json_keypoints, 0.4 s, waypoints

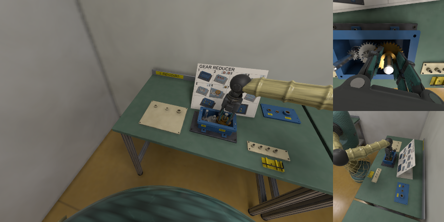R 705 -186 86, 0 -1 -100, -36 -93 1, 36. Base. Camera 128 19 667, 68 16 -72, 24 -97 0
{"arm": {"points": [704.6, -185.2, 205.6, 715.0, -160.1, 85.4, 694.9, -212.3, 85.8]}, "base": [0.0, 0.0, 0.000]}

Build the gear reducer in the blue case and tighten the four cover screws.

{"arm": {"points": [705.5, -186.1, 204.6, 712.5, -168.1, 84.5, 698.2, -205.3, 84.7]}}
